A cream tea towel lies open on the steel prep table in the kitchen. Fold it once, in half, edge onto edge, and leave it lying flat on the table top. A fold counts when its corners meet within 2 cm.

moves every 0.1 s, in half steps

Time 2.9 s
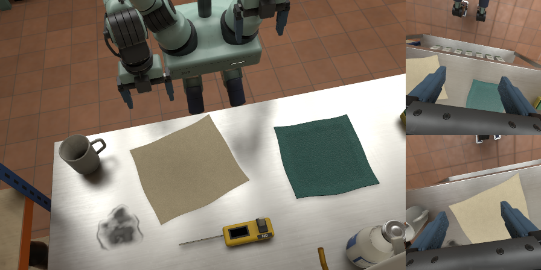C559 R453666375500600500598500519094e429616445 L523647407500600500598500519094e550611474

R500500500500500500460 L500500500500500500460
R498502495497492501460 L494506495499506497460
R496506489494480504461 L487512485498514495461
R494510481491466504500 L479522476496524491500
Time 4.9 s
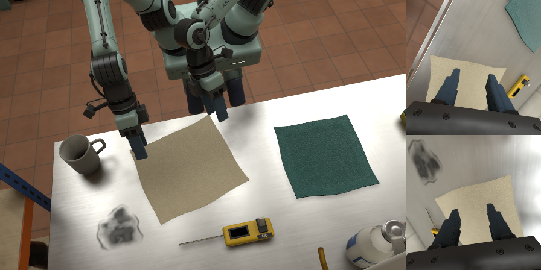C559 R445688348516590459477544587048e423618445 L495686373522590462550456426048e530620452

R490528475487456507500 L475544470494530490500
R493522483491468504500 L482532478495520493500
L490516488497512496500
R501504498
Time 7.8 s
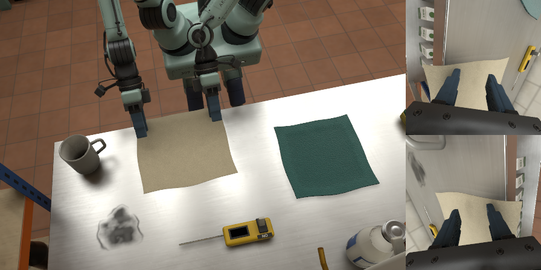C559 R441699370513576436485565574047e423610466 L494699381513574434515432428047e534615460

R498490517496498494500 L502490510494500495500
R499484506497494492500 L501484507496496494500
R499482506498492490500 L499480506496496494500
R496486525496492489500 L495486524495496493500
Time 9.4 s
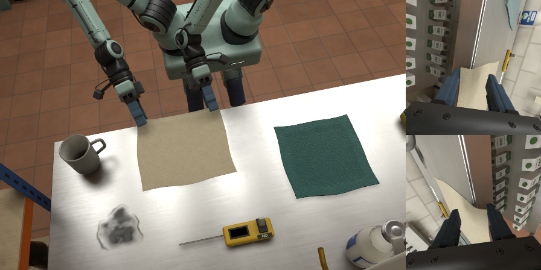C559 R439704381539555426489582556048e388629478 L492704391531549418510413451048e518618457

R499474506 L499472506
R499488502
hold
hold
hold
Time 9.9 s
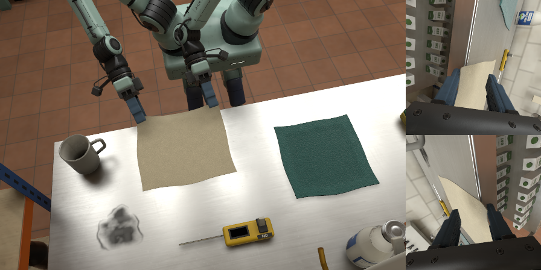C559 R439701381539555426489582556048e389628481 L492701392531549419509413451048e520616459

R500500500500500500460 L500500500500500500460
R500498500500500500460 L500500500500500500460
R500498500500500500463 L500500500500500500469
hold
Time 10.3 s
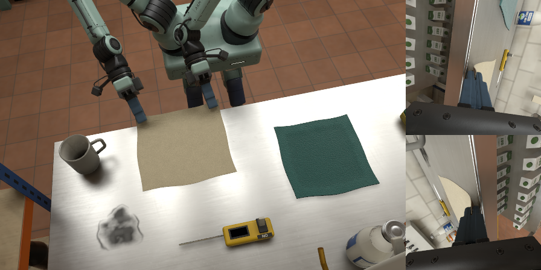C559 R439701381539555426489582556002e389628481 L492701392531549419509413451002e520616459

hold
R499500502 L500498500
R499498502
R499494502 L499492502502500501500
R499486497502502501500 L502486501504500502500
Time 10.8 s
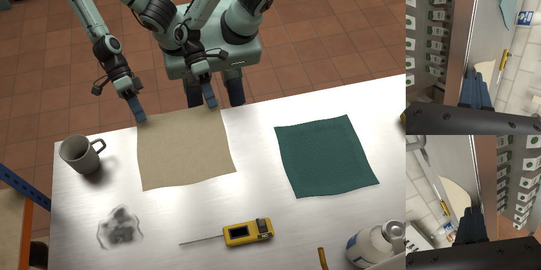C559 R439701382539555426489582555002e389628482 L492701392531549419509413451002e520616459

R497470492507504504500 L504470496510500503500
R498456486513504506500 L507456486519500503500
R500444473516506508500 L509446473525500504500
R505442460518506509500 L510444462529500505500
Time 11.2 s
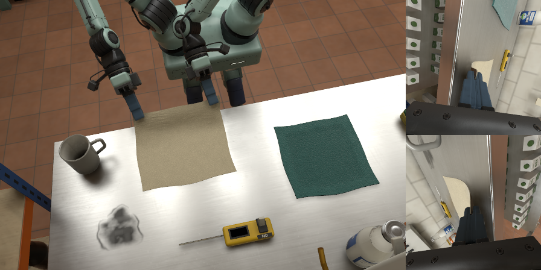C559 R439694379536561429488578561002e397621483 L493694390530558424511419443002e527613463

R507448445520508510500 L513450448529500505500
R511460443518506509500 L512458445526500506500
R507478459513506506500e550476462 L511476461516500504500
Re527488482
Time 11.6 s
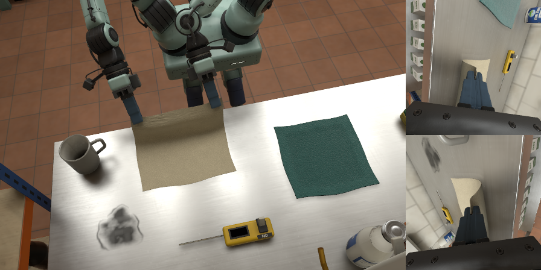C559 R441686370530570435486570570002e410613475 L495686381527570434514429431002e532613463

L501498498
hold
hold
hold
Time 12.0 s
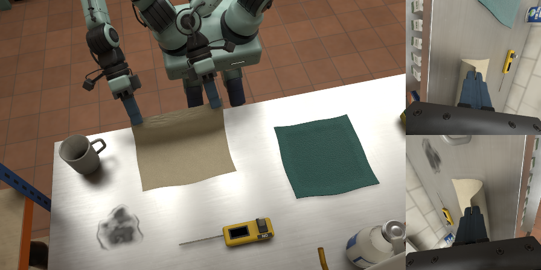C559 R441686370529570435487570570002e411613475 L495685381527570434514429431002e532613462

R502494479506502505500 L506496479508500502500
R505490458513504509500 L509492455515502505500
R509494433521506513500 L513494433521504511500
R511504425522508513500 L515504425522506513500
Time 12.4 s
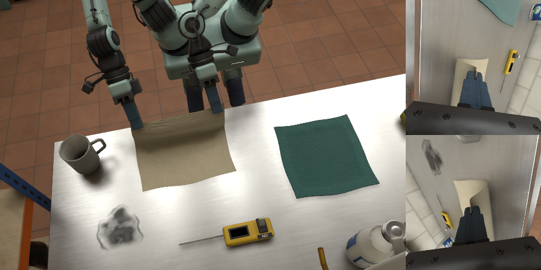C559 R442684364525576440485565575002e416612468 L496684375524576439515435425002e533615459

R511516425522508513500 L514516424522508518500
R510528427520506514500 L512528428521510520500
R509540433520506514500 L512540432519512521500
R508550439518504513500 L511550438518512522500
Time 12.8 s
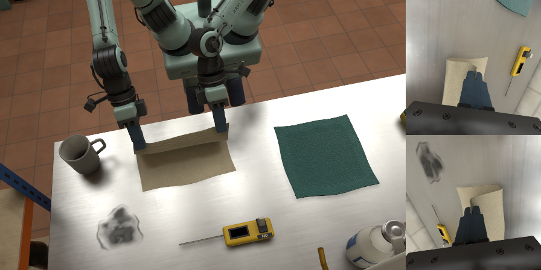C559 R444689351516585450483552583002e426614450 L498689362512585449517448417002e534621450

R506552452516504513500 L509554451514510521500
R503552463513504511500 L507550463512506517500
R501542476508504506500 L505542476508504511500
R498534486504502504500 L504534484505502507500
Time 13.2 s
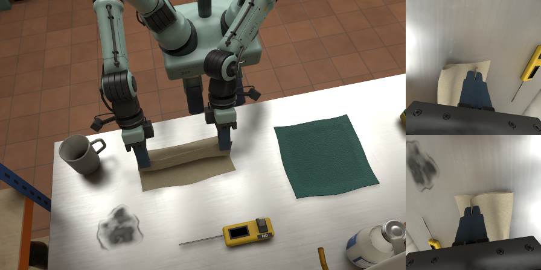C559 R446698343510590457482544588002e433619438 L499697354500589455518456412002e537627443

hold
R496508498 L504510497
R497502501 L502502501
hold
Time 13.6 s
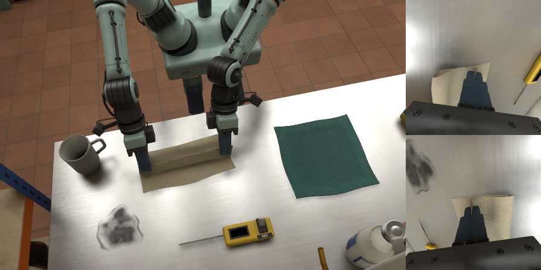C559 R446700342509590458482543588002e433620436 L499700353498590456519457412002e537629442

hold
hold
R496500498500500500522 L504500497501500498522
R499498493 L504500493
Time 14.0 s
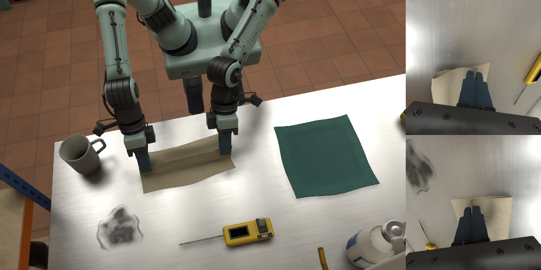C559 R446700342509590458482543589019e433620436 L500700353498590456519457411019e537629442

R501496480496500500500 L505498480496500498500
R509492469492500498500 L505494469492500498500
R510490458489500499500 L508490457489500499500
R511484452489500499500 L508484453489500499500
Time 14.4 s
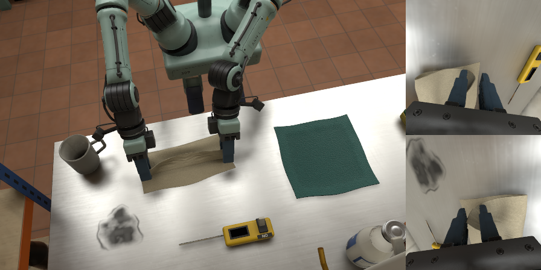C559 R447699336509588454482547587024e434622434 L501699347499588452518453413024e536631440

R510474454489500499500 L508476453489500499500
R509462460490500497500 L507464459490500497500
R504442479490500497500 L504442478490500497500
R500424500492500498500 L500422500492500498500
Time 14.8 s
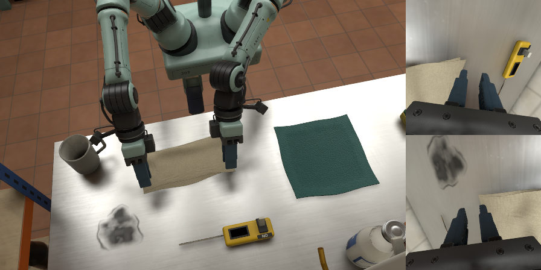C559 R448691330510585449483552584024e436624432 L502691341500585447518448416024e535632438

R495410529 L495408529
R490406555 L490406555
R482416580 L484418581
R481432596 L478430597
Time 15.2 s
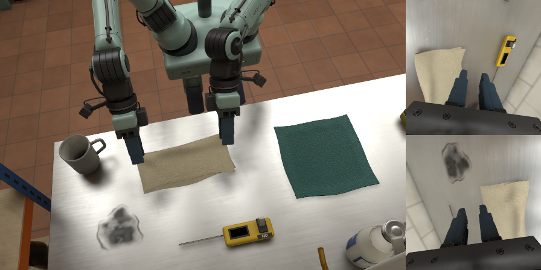C559 R446675340511584448483554583024e431617443 L500675351500584446517447417024e537624446

R479450599 L479450599
R483466592 L484464590
R487482561 L490482560
R495494529
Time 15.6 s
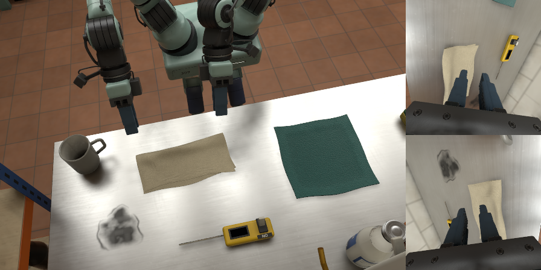C559 R443669355511584447483554583024e423612458 L497669366501584446517446417024e540616458

hold
hold
R501500498
L499500502
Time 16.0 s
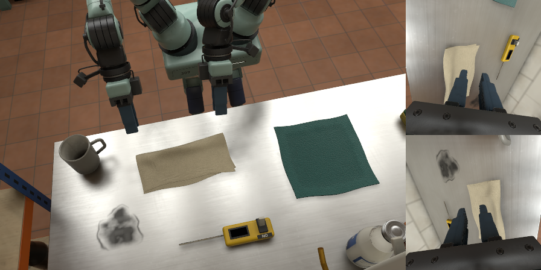C559 R443669355511585448483553583024e422612459 L497669366501584446517447417024e540616458

hold
hold
hold
hold
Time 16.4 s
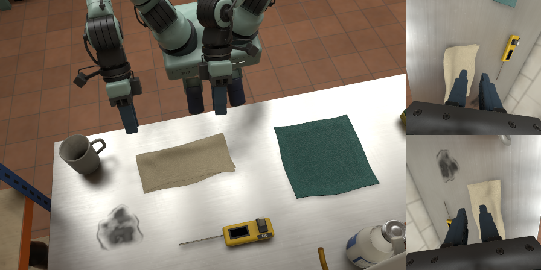C559 R443669355511585448483553583024e422612459 L497669366501584446517447417024e540616458

hold
hold
hold
hold
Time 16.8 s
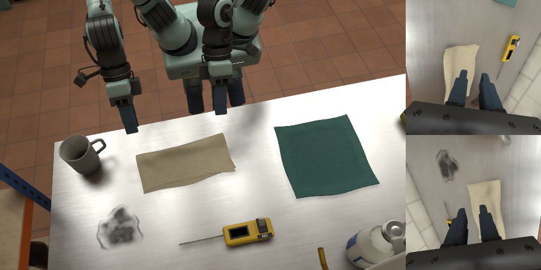C559 R443669355511585448483553583024e422612459 L497669366501584446517447417024e540616458

done
